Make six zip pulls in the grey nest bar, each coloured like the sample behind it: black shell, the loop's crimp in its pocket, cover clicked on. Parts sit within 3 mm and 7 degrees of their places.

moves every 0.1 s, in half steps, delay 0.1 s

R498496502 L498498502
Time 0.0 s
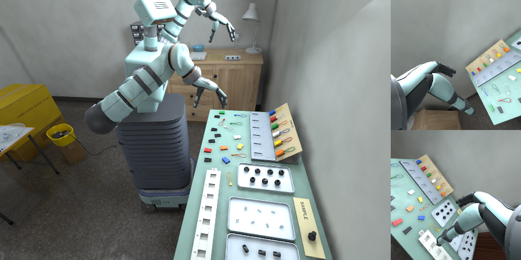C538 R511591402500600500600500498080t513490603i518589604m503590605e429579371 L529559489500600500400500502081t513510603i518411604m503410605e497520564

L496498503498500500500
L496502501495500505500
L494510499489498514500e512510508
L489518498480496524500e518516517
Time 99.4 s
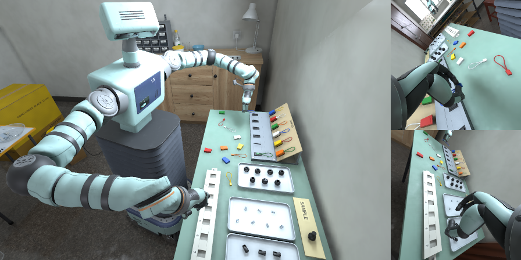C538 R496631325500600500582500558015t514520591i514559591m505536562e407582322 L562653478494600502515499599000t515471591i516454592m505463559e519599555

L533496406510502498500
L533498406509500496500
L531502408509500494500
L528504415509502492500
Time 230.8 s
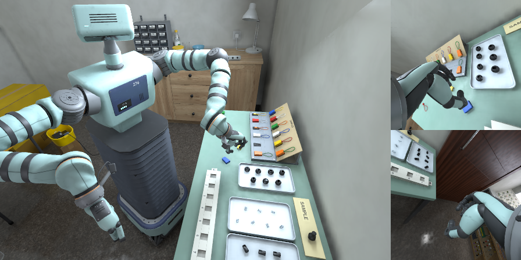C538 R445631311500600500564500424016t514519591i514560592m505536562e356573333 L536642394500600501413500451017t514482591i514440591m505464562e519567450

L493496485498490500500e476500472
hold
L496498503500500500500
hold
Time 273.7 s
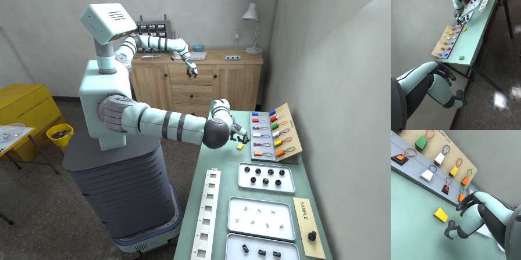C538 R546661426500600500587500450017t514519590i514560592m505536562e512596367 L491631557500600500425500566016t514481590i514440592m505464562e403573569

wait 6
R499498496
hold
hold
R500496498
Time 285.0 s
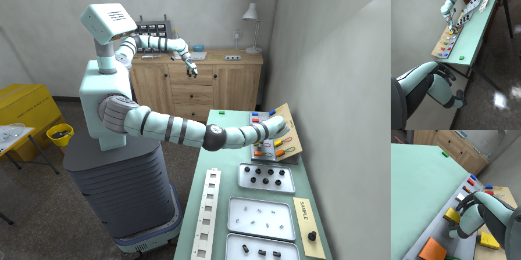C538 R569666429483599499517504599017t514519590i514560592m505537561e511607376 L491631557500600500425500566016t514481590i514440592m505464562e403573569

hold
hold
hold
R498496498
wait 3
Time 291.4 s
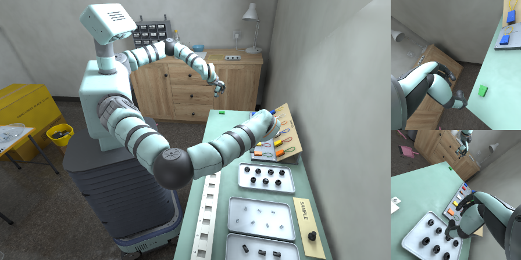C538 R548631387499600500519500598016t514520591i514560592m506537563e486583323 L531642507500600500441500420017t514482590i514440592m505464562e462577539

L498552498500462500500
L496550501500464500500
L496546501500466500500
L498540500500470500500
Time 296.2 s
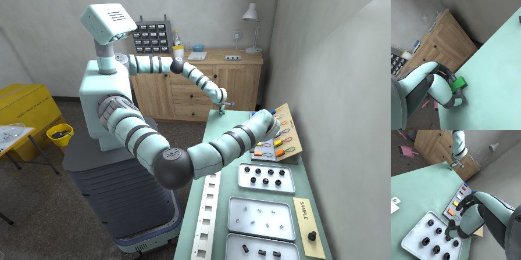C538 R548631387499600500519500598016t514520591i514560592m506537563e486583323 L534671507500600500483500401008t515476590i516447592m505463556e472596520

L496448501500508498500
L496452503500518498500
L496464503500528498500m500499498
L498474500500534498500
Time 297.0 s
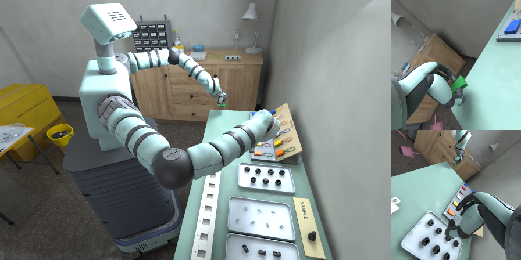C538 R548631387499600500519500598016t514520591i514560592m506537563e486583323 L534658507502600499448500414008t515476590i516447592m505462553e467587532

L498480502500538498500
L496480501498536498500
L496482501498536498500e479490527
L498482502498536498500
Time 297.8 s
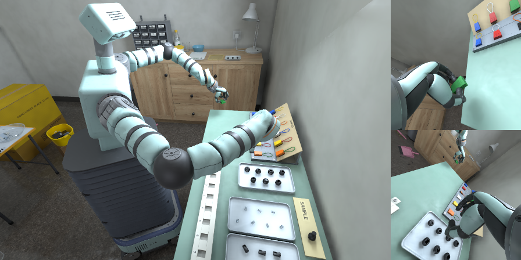C538 R548631387499600500519500598016t514520591i514560592m506537563e486583323 L534651508503600496410501456008t515476590i516447592m505462553e457584545

L496482503496536499500
L497482505496536499500
L497480505498538498500
L497482507498538498500
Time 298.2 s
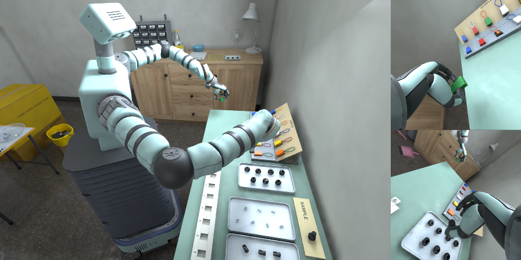C538 R548631387499600500519500598016t514520591i514560592m506537563e486583323 L534647508502600493402501483008t515476590i516447592m505462553e452583550

L495484507498536500500
L493484507498536500500
L494484509496538501500
L494486511496538501500
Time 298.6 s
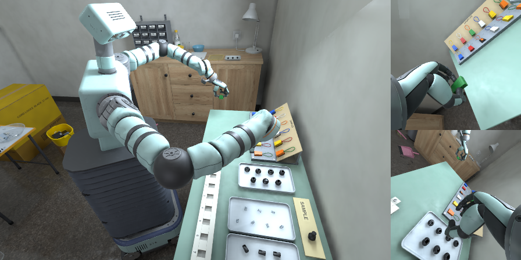C538 R548631387499600500519500598016t514520591i514560592m506537563e486583323 L533644509500600491401501511008t515476590i516447592m505462553e449581553

L492488514498536498500
L490492514498538500500
L490494514498538500500
L490496514498538500500t502490495i501511495
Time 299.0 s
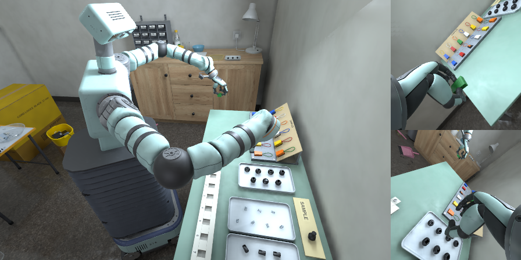C538 R548631387499600500519500598016t514520591i514560592m506537563e486583323 L532642512497599489408501538008t515476590i516447592m505462553e446583555

L490498514498538500500
L490498514498538500500
L490498514498536502500
L492498512498534502500
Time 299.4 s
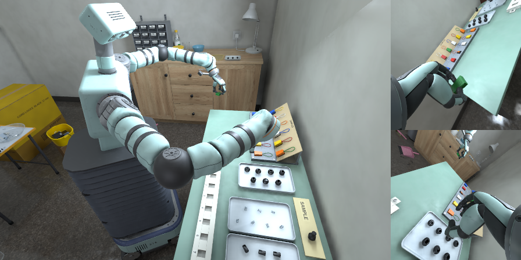C538 R548631387499600500519500598016t514520591i514560592m506537563e486583323 L530642515493599489422502563008t516476590i515447592m505462553e446588555

L492496512498532500500
L492498510498528500500
L493498507500520500500
L495496505500514500500
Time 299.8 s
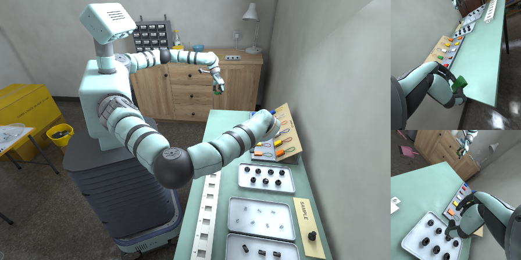C538 R548631387499600500519500598016t514520591i514560592m506537563e486583323 L529642517490599489438503579008t516476590i515448592m505462553e449592553

L496496503500508502500
hold
hold
hold
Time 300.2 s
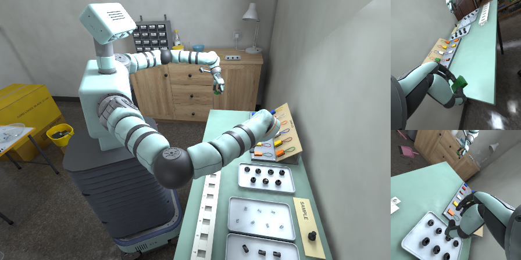C538 R548631387499600500519500598016t514520591i514560592m506537563e486583323 L529642518489599490442502582008t516476590i515448592m505462553e450593551

B501501497
B502506489
B505512478
B508518467
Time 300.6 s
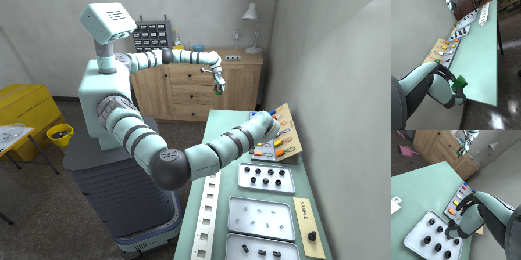C538 R547631385499600500522500598016t514520591i514560592m506537563e485583323 L531642516489599491444501583008t516476590i515448592m505462553e452593552

L497500507 B510524457
B512529447
B515532438
Lt499490495 B517535432
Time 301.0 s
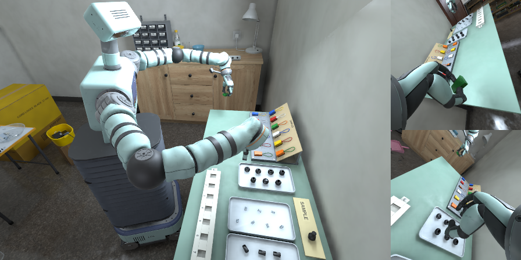C538 R540631377499600500535500594016t514520591i514560592m506537563e471583324 L543642509487599492457502590008t516476590i515448592m505462553e468593555

B518538428
B518540425
B519541423
B519540424
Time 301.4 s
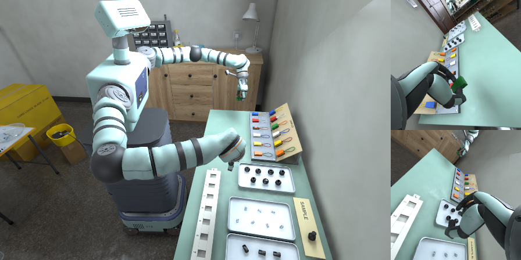C538 R528631365499600500555500583016t514520591i514560592m506537563e449583329 L560642494486599495478502597008t515476590i515447592m505462553e496593555

B518539427
B517537431
B516533437
B513529444
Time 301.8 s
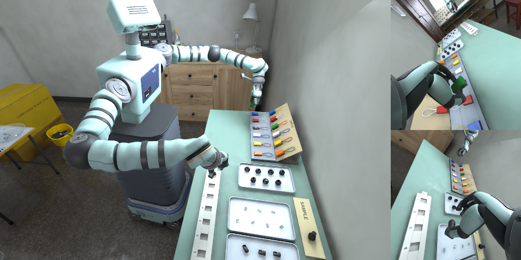C538 R513631358499600500572500569016t514520591i514560592m506537563e428583340 L573642476485599498500502600008t515476590i515447592m505462553e525593549

B511525453
B509520463
B506514475
B503507486
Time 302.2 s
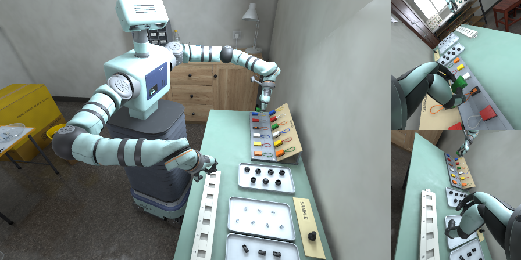C538 R504631354499600500581500559016t514520591i514560592m506537563e415583349 L579642464485599500513502599008t515476590i515447592m505462553e542593542

hold
hold
hold
hold
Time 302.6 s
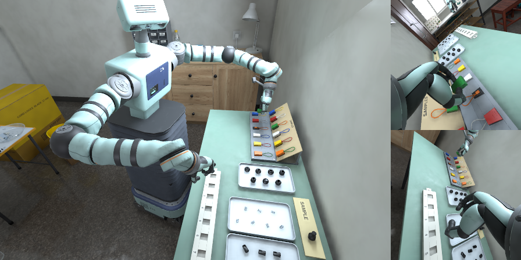C538 R502631354500600500582500558016t514520591i514560592m506537563e413583351 L579642462485599501515502599008t515476590i515447592m505462553e545593541

hold
L497512496
L494528489
L495544493500502500500
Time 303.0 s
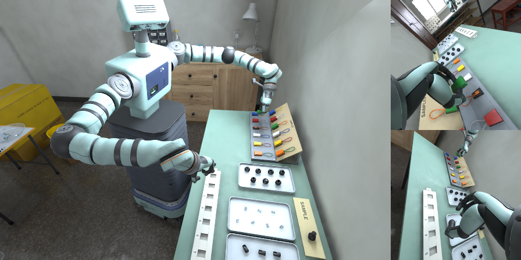C538 R503631354499600500582500558016t514520591i514560592m506537563e413583350 L579645461485599500515502599008t515476590i515447592m505462553e545593540

L496556499
L498554502
L498544502
L498530502
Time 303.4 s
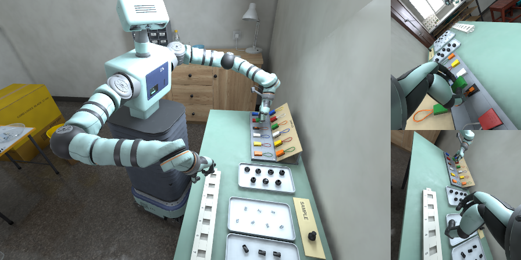C538 R503631354499600500582500558016t514520591i514560592m506537563e413583350 L578656460484599501515502599008t515476590i515447592m505462553e544600537

L496520503500502498500
L498508502
hold
Lt500490496i502512493
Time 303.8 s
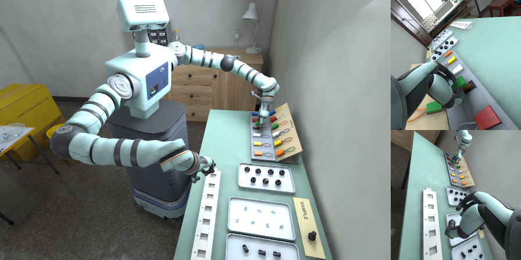C538 R503631354499600500582500558016t514520591i514560592m506537563e413583350 L578661460485599501516502599008t515476590i515447592m505462553e543603536

hold
hold
hold
hold
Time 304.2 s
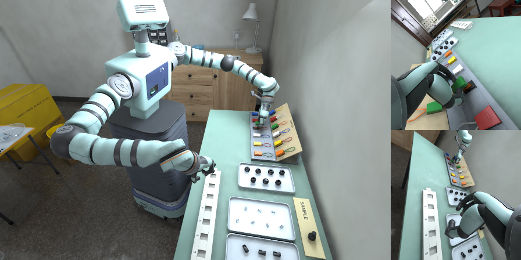C538 R503631354499600500582500558016t514520591i514560592m506537563e413583350 L578661460485599501516502599008t515476591i515447592m505462553e543603536

L494504503498500498500
L490512502
L491514504497500496500
L494514503495500497500
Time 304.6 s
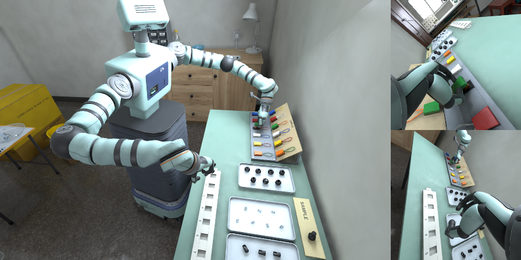C538 R503631354499600500582500558016t514520591i514560592m506537563e413583350 L577663460486599500516503599008t514476591i515448592m505462553e543604537

L496512503
L496510503
L498506502
L498504502
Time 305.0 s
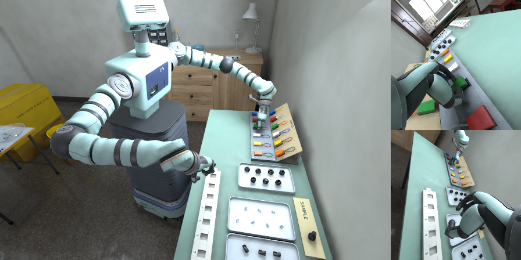C538 R503631354499600500582500558016t514520591i514560592m506537563e413583350 L577666460487599498516504599008t514476591i515448592m505462553e542607537

L494500503
L492498502
L492496502
L493498503
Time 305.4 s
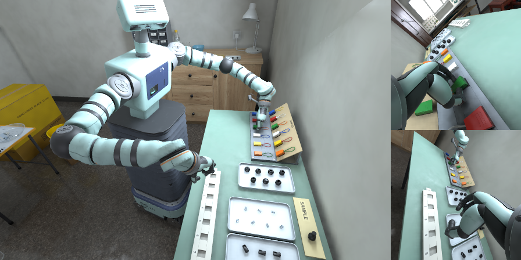C538 R503631354499600500582500558016t514520591i514560592m506537563e413583350 L576667460487599498516504599008t514476591i515448592m505462553e542607538

L495502505
L496506503
hold
L498502502
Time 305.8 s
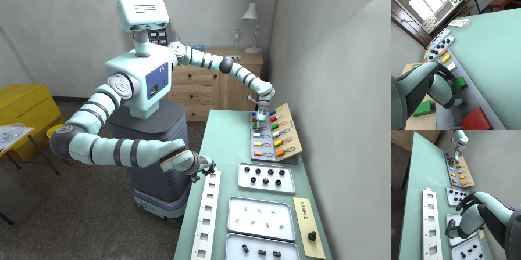C538 R503631354499600500582500558016t514520591i514560592m506537563e413583350 L576667460487599498516504599008t514476590i515447592m505462553e542607538

hold
hold
Lt500495498i501506497
Lt499500500i500501500
Lt500501500i500499500
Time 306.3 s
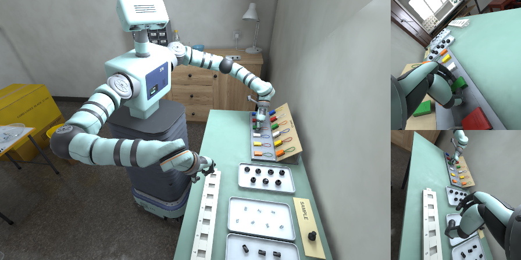C538 R502631354499600500582500558016t514520591i514560592m506537563e414583350 L576667460487599498516504599008t514476590i515447592m505462553e542608538

Lt500502500i500498500
Lt500503500i500498500
Lt500504500i500498500
Lt499505500i499495500m500501503
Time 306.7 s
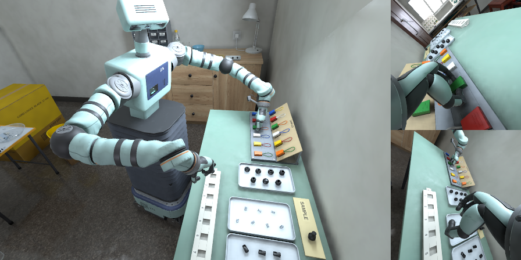C538 R503631354499600500582500558016t514520591i514560592m506537563e414583350 L576668460487599498517504599012t514478590i515445592m505462553e542608538

Lt500502500m500500505
Lm500500505
Lm500500505
L498490502m500501504
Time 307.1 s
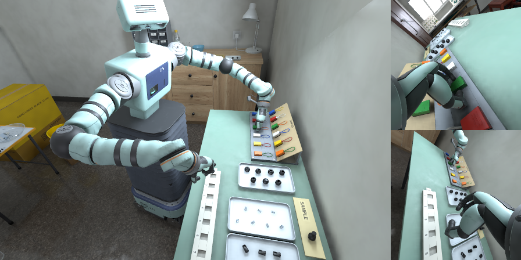C538 R503631354499600500582500558016t514520591i514560592m506537563e413583350 L576668460487599498516504599017t514481590i514440592m505463558e542608538

L498476502e506482499
L498472502m500500502
hold
hold
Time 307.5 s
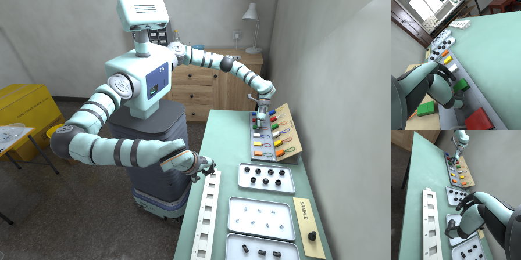C538 R503631354499600500582500558016t514520591i514560592m506537563e413583350 L576664460487599498516504599017t514481590i514440592m505464562e543605539

hold
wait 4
Lt501495500i501505500
L499496504
Li501505500
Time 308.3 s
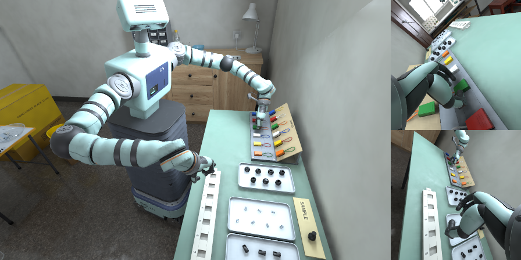C538 R503631354499600500582500558016t514520591i514560592m506537563e413583350 L576664461487599498516504599016t514480590i514441592m505463562e543605539

Lt500498500i500505500
Li500505500
Lt500498500i501505500
Lt500497500i501506500
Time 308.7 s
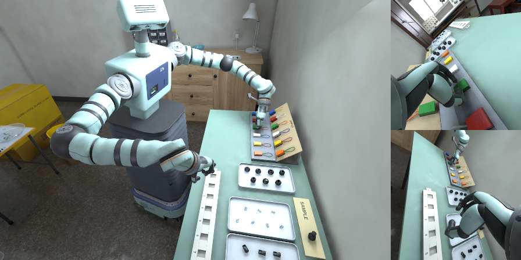C538 R503631354499600500582500558016t514520591i514560592m506537563e413583350 L576664461487599498516504599008t515476590i515448592m505463562e543605539

Lt500497500i501506500
Lt500497500i500506500
L498498502t500497500i500505499
L498500502t500496500
